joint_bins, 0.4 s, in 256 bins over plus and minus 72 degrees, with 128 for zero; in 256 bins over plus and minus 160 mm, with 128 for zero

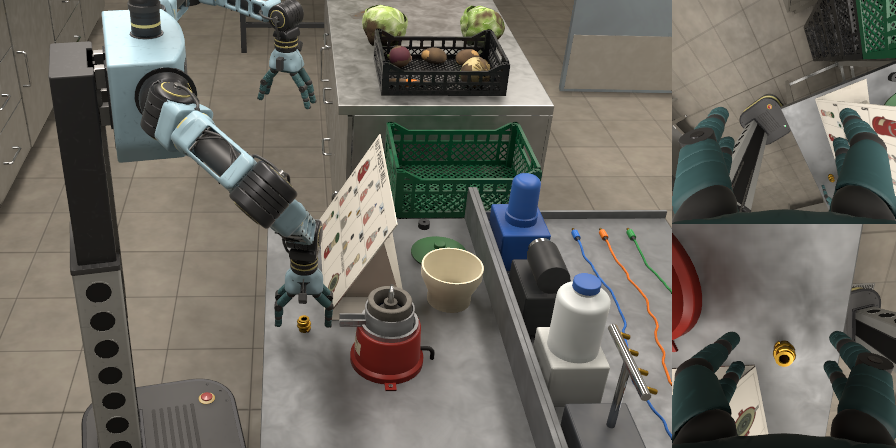R joints 72 62 -124 110 -123 47 78, 338 -273 54, 0 0 -100, -97 25 0, 93, tips 19 -54 131, 19 56 131, -19 54 131, -19 -55 131. L joints 104 72 -106 121 -89 86 13, 420 294 320, 0 0 -100, 81 -58 0, 112, tips 19 66 131, 19 -66 131, -19 -66 131, -19 66 131. Torso joints 843. Base. Camera -1 -1744 1292, 22 81 -55, 97 -25 2

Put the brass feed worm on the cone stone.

123 123 129 121 127 124 129 206 127 127 128 128 126 128 128 127 128 128 129 128 128 128 128 128 128 128 128 255 128 128 128 128 128 128 128 128 128 128 128 128 128 128 128 128
